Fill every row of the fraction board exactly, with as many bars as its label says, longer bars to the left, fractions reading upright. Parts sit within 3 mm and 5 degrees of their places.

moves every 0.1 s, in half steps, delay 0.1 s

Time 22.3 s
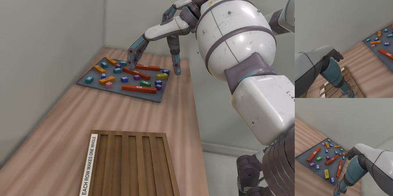C531 R547566536500600500401500511119t521486652i530630654m506630655e650576589 L514570418500600500599501488119t522514652i530370654m506370654e568555309

hold
B500502503
B500507510
B500515519
B499523529
B499530537
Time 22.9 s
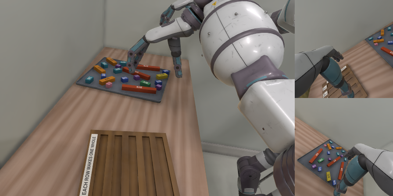C531 R542566526500600499400500507119t521486652i530630654m506630655e642576583 L515570407499600500600501493119t522514652i530370654m506370654e573555299

B499534542
B499536545
B498535545
B498533543
B499529538
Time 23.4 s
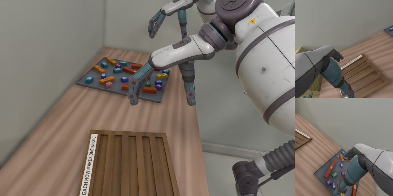C531 R528566486500600500400500492119t521486652i530630654m506630655e619576558 L520570364500600500600500508119t522514652i530370654m506370654e594555267

B500524531
B500517522
B500510512
hold
hold
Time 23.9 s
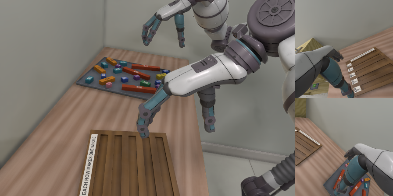C531 R524566467500600500401500485119t521486652i530630654m506630655e610576546 L524570345499600501599501515119t522514652i530370654m506370654e605555254

hold
hold
hold
hold
hold
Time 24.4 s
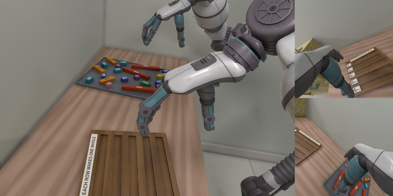C531 R524566468500600500401500485119t521486652i530630654m506630655e610576546 L524570346499600500599501515119t522514652i530370654m506370654e604555254

hold
hold
Ri499500500m500498500
Ri497500500m500476498
Ri494500500m500446482
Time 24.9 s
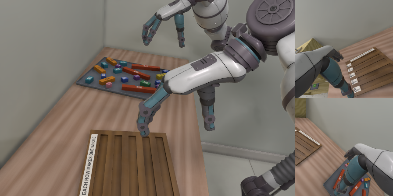C531 R524566468500600500401500485119t521486652i529630654m506623654e610576546 L524570346499600500599501515119t522514652i530370654m506370654e604555254

Ri493500499m502434454
Rm503453449
Rm502480464
hold
Rm500498492
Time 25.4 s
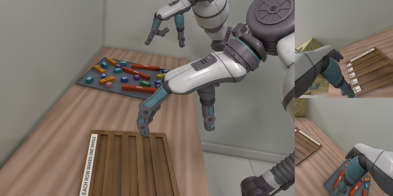C531 R524566468500600500401500485083t521486652i522626654m508554599e610576546 L524570346499600500599501515119t522514652i530370654m506370654e604555254

Ri499499500m500500494
R498504505500506500500t500503501i500496501 L499500494500498500500
R496512513500514500500t500507501i500494500 L501500484
R490524525500526500500t500510501i500493499 L501500466500494500500
R487534536500536500500t500511501i500493499e518500509 L503500449500490500500
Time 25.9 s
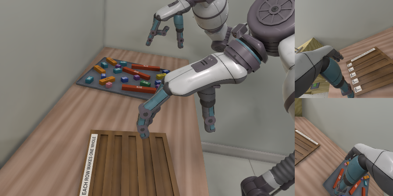C531 R523568471500600499400500494071t522493653i522616655m508554593e611576546 L524570343499600500599501516119t522514652i530370654m506370654e606555253

R482542545500548500500t500510500i500492499e523478524 L503500436500486500500
R481548555502556499500t500510500i500491500e519480520 L507500429500486500500
R479552560502560499500t500511500i500490500e512490510 L508498428500486500500
R477558561500562500500t500511500i500490500e507488510 L508502433500488500500
R475558562501564502500t500510500i500489500e500484509 L506502445500490500500
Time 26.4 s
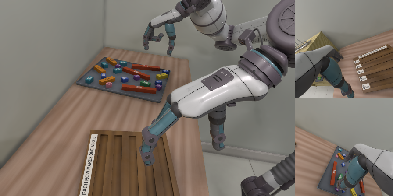C531 R518580484501600499408501540048t522510654i522602655m508554593e616573550 L526570326499600500596500528119t522514652i530370654m506370654e618552245

R475558562503564501500t500510500i500489500e491476509 L505500461500492500500
R475558562502564499500t500510500i501489500e483474506 L504500478
R475556565502566499500t500509500i500495500e479476504
R476556564502566499500t500510500i500495500e474474502 L501500497
R475558562502564499500t500501500i500496500e470470502
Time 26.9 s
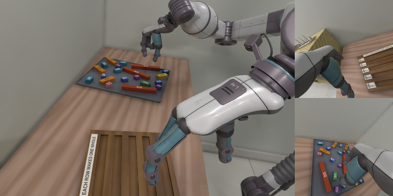C531 R512594500500600499444501583027t522525654i522589655m508554593e612568551 L526570320499600500595500531119t522514652i530370654m506370654e622550242

R475558562502564499500t501510498i502485498m500500498e467468501
R475556562503564501500t500501500i500498500m500500501e466476495 L498500501500498500500
R475554562501564502500t500501500i499500500m500500501e462466497
R475556562500564500500t499500501i499506501e457454499 L500500500
R476554564500562500500e455452496
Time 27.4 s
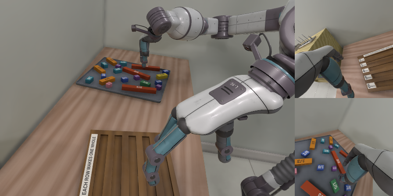C531 R506609515500600499496501600020t522529653i523584655m508554593e603559551 L526570320499600500595500532119t522514652i530370654m506370654e622551242

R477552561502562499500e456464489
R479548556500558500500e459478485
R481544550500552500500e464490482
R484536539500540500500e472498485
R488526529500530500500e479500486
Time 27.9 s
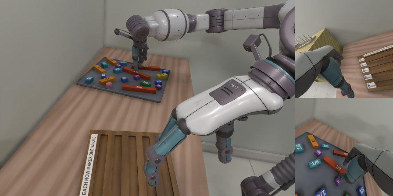C531 R501620529500600499542501591019t521530654i523586655m508554593e594554548 L526570320499600500595501532119t522514652i530370654m506370654e622550242

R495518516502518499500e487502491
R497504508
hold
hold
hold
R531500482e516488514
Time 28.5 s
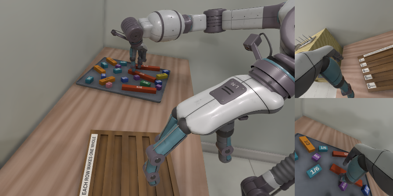C531 R500622531500600500549500587019t521530654i523586655m508554593e592554547 L527570320499600500595500532119t522514652i530370654m506370654e622550242

R558500468501502502500e529476526
R553500473
hold
hold
hold
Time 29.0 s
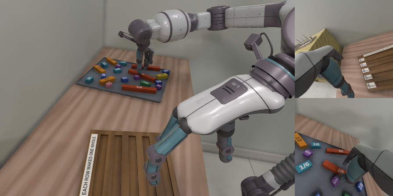C531 R509622527499600501550500587019t521530654i523586655m508554593e596551550 L527570320499600500595501532119t522514652i530370654m506370654e622550242

hold
hold
hold
R502498499
hold
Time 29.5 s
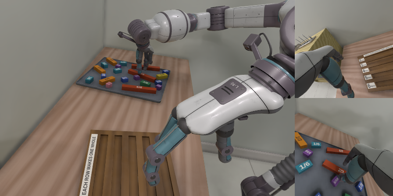C531 R509623527499600500550500587019t521530654i523586655m508554593e596551550 L527570320499600500595500532119t522514652i530370654m506370654e622550242

hold
hold
hold
R502508504499498498500 L500500500
R503516505
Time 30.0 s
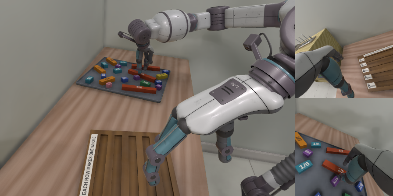C531 R509623527500600500549500587019t521530654i523586655m508554593e596551550 L527570320499600500595500532119t522514652i530370654m506370654e622550242

R503518505
R501514502
R501508502
R503510505
R504516507
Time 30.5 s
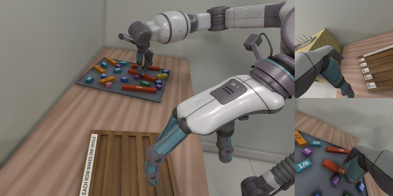C531 R509625528500600500549500587018t520532653i523586655m508554593e597551551 L527570320499600500595500532119t522514652i530370654m506370654e622550242

R502520508t501498500
R501518506t503496500
R501510506t501501500i500498500
R505502504t500501500i500495500
R505500504t499500500i501495500
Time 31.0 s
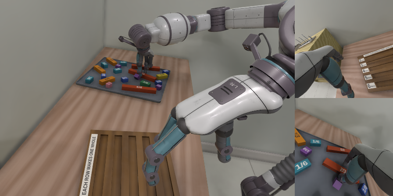C531 R510628529500600500549500587018t522531653i523584655m508554593e598552551 L526570320499600500595500532119t522514652i530370654m506370654e622550242

R503500505t500501500i500499500
R502504504t500509498i501493498m500500498
Rt501520495i502483495m500499496
Rt502528492i504474491
Rt503526492i504475491m500500496
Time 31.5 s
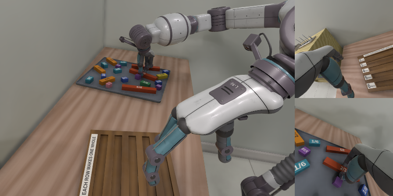C531 R511629530500600500549500587007t521538652i524577654m508554590e598552551 L526570320499600500595500532119t522514652i530370654m506370654e622550242

Rm500500496
Rt503523492i504478492m500500496
R498492501t503519494i503482494m500500496
R500480500t502516495i502485495m500500496
R497462490500498500500t502513496i502487496m500500496
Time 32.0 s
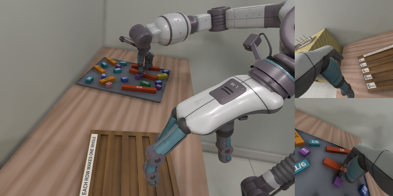C531 R510627530500600500549500587007t521538652i524577654m508554583e598551551 L526570320499600500595500532119t522514652i530370654m506370654e622550242

R496450475500492500500t502512497i502488497m500500496e496480505
R492446453500482500500t502511497i502490497m500501497e484474499
R490452431500474500500t502510498i501490497e475470495
R484466407500468500500t502509498i501491497m500502499e465480484
R483484392500462500500e458496474
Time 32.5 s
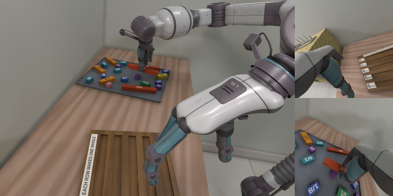C531 R508616517500600500534500594009t521537653i524577654m509555579e594546551 L527570320499600500595500532119t522514652i530370654m506370654e622550242

R480494382502458499500i501492498e454508467
R479500380502456499500i501491498e451516462
R479500380500458500500e451518457
R481500379500458500500t502511498i502489497e453518457
R481500379500458500500e451516453
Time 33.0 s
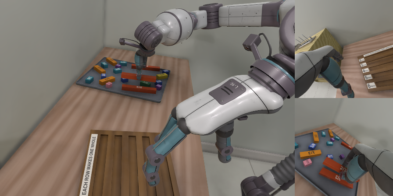C531 R504615487500600502498498600009t522537653i524578654m509556579e582549541 L526570320499600500595500532119t522514652i530370654m506370654e622550242

R481500379502456499500t501509498i501491498e446502451
R479500380503456501500t501508498i501492498e443490450
R479498380503458501500t501506498i501493498e444492448
R481500379501458502500t501505499i501495499e449504445
R482500381501458502500t500504499i500496499e453508443
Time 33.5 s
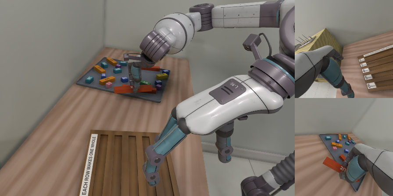C531 R499615457499600504462496592010t522537653i524578655m509556579e568549527 L526570320500600500595500532119t522514652i530370654m506370654e622550242

R482500381502456504500i500495499m500499501e455506442
R482500381502456504500e456504440
R481500379502456504500i501495499m500499502e457504437
R481500379502458504500t501504499i501496499e458502436
R481500379502458504500t501503500m500500502e461498437
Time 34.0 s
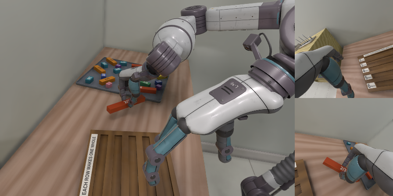C531 R494615428495600506431493572009t522537653i524578655m509555580e557550512 L526570320499600500595500532119t522514652i530370654m506370654e622551242

R480500382503458505500i500497499m500500502e465500437
R482500381501456506500m500500502e468500438
R482500381501456506500t500503499m500500502e471500439
R482500381501456506500t500502499i500498499m500500502e471496439
R482498381501458506500i500498500m500500503e476502440
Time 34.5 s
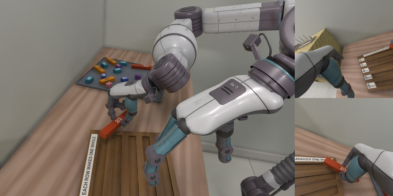C531 R489615398489599506410488541010t522536653i523578654m509555583e548550495 L526570320499600500595500532119t522514652i530370654m506370654e622550242

R483500383499458507500t500503499i500496499e482514442
R480500382499456507500t501507499i501493499m500500501e484512443
R482506390497458508500i501492498m500500497e486506446
R483512401497464508500t500508498e488504450
R486522420496470506500t500506499i501494499m500500496e493510461
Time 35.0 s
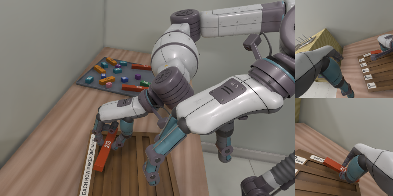C531 R485616369482598502402482507009t522537653i523578655m509555583e544551480 L526570320499600500595501532119t522514652i530370654m506370654e622550242

R490526440498478505500t500505499i500496499m500501498e496512471
R493518465497486504500t500503499i500497499m500501500
R497510486t500502499m500500503
Ri500498500m500499504
Rm500499505
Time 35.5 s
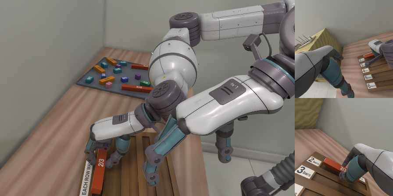C531 R483620360480598499402480496010t521536653i523578655m509555584e543553475 L526570320499600500595500532119t522514652i530370654m506370654e622550242

Rt501504500i501496499m500500503
Rt501503500m500500501
Ri500497499
R498500501t500502500i500498500m500500501
Ri500499500
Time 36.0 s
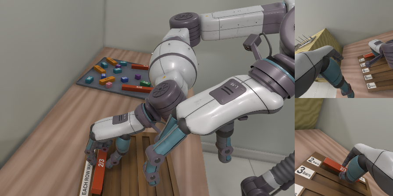C531 R483620360480598498402480497010t522536653i523578655m509554586e543553475 L526570320499600500595500532119t522514652i530370654m506370654e622550242

R498502501m500500502
Rm500500502
R500500500t500501499m500500502
Ri500499499m500500502
R500500500500498500500
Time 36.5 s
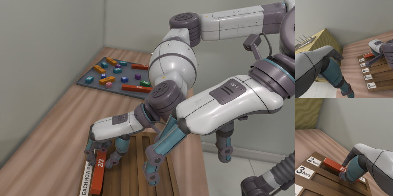C531 R483620361480598498402480497010t521535653i523578655m509554589e543553475 L526570320499600500595500532119t522514652i530370654m506370654e622550242

R500506500499496503500
R503512501500494504500t500505499i500496499
R503516501t501508499i501493499m500500498
R500516500499498503500t501512498i502489498m500500496
R500516500t501510498
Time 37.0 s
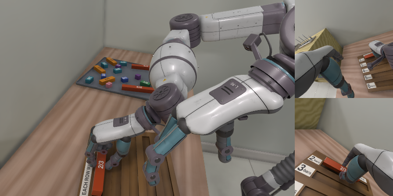C531 R483623360478597498403478494008t521537653i524578655m509554588e544555476 L526570320499600500595500532119t522514652i530370654m506370654e622550242

R502512499t501508498i501492498m500500496
R504506498t500505498i500494498m500500496
R505502497t500504499i500496499m500500496
R504502498501500497500t500504499i500497499m500500498
R502502499501500493500t501503500i500498500m500500501
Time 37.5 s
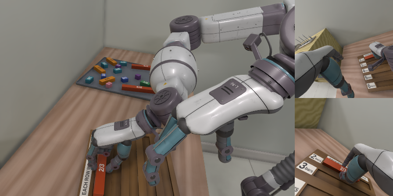C531 R484625360478597497403478494009t521537653i523578655m509554582e544556476 L526570320499600500595500532119t522514652i530370654m506370654e622550242

R497504499500500487500t501502500m500500503e495488494
R493506499502500481500i500498500
R490504498502500477500t500499500i500498499m500500499
R492504497503500479500i500499500
R495500498500500487500t499499500i500500499m500500498
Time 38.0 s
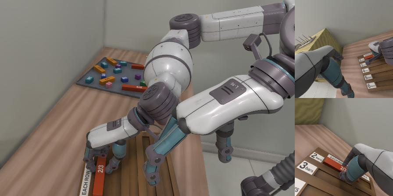C531 R483626360493600499400493494011t522536653i523579655m509554583e543554474 L526570320499600500595500532119t522514652i530370654m506370654e622550242

Rt500499500i500501500
Rt500499500
Rt500497500i500503500
Ri500503500
R499500498m500500501
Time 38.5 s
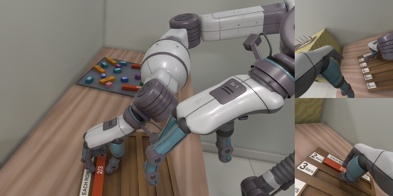C531 R483626360495600498400495494015t521533653i523582655m509554583e543554473 L526570320499600500595500532119t522514652i530370654m506370654e622550242

Rm500500503
R500492500m500501505
R500480500m500501505
R497464508500498500500m499501504
R496450522e496466527
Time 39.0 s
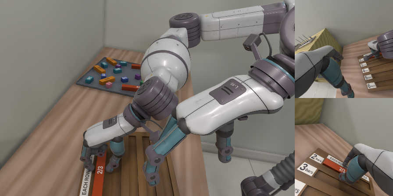C531 R483622360495600498400495493016t521533653i523583655m509555589e543552474 L526570320499600500595500532119t522514652i530370654m506370654e622550242

R492450547502496499500t500498500i499502500m500500503
R489466566502492499500i499503500
R484486587500490500500t500498500e520482584
R480496602499488498500m500499502e527482596
R479498612499488498500e533480600
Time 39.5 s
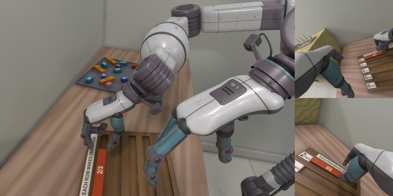C531 R480615377495600499401495487019t521531653i522586655m509555592e546545491 L526570320499600500595500532119t522514652i530370654m506370654e622550242

R479502614499488498500i500500499e537484598
R479498612500488500500e541482594
R480500611500488500500e543482588
R480498611500488500500e545480585
R479502614499488498500e547480579
